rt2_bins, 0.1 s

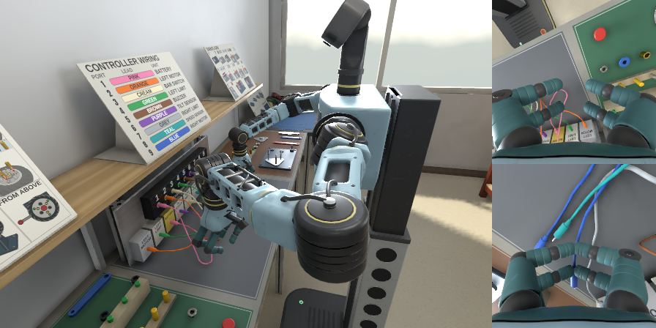R 452 -242 42, -3 -7 -100, 69 72 -7, 0, tips 19 -5 109, 19 6 110, -19 7 109, -19 -7 109. L 329 329 172, 0 0 -100, 38 92 0, 26, tips 19 21 109, 19 -21 109, -19 -21 109, -19 21 109. Base. Camera 104 810 660, 27 -86 -44, -96 -28 -4

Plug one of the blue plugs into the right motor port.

0 130 132 128 132 129 155 255 128 128 127 128 127 127 128 127 127 128 129 127 128 128 128 128 128 128 194 128 128 128 128 128 128 128 128 128 128 128 128 128 128 128
